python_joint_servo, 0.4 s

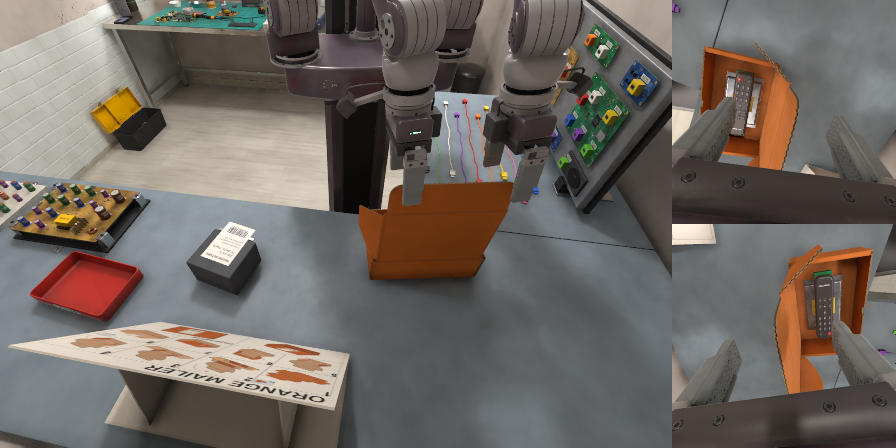R joints -23 35 8 85 3 44 -70, 510 8 311, 11 9 -99, -99 -1 -11, 94. L joints -5 34 2 98 -13 42 -73, 510 182 308, 9 14 -99, 99 3 10, 94. Torso joints 790. Base. Camera 913 -120 659, -66 2 -75, 4 100 -2
right.servo_j([-0.397, 0.615, 0.138, 1.490, 0.055, 0.763, -1.228])
right.gripper.move(0.094)
left.servo_j([-0.090, 0.592, 0.033, 1.715, -0.224, 0.733, -1.278])
left.gripper.move(0.094)
torso.move(0.790)
base.move(0.000, 0.000, 0.000)

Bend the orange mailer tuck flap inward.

right.servo_j([-0.401, 0.641, 0.159, 1.488, 0.065, 0.714, -1.247])
left.servo_j([-0.097, 0.620, 0.055, 1.714, -0.235, 0.684, -1.266])
